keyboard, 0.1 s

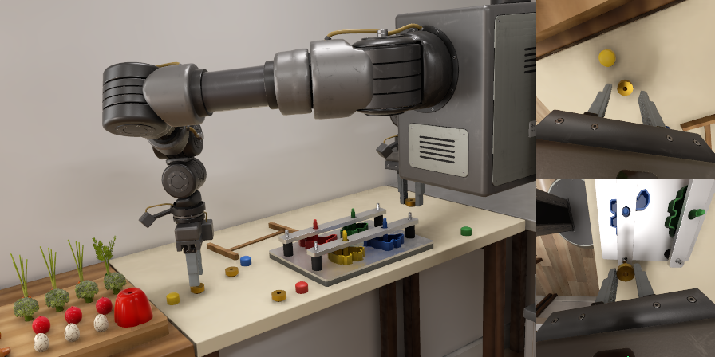R 304 400 1296, 0 100 0, -74 0 68, 29. L -187 468 1108, 0 100 -1, -2 1 100, 47. Base. Camera 1347, -2 24 97, 100 8 0

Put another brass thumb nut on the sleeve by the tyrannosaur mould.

R> a2 f2 s2 x10 L> a1 f6
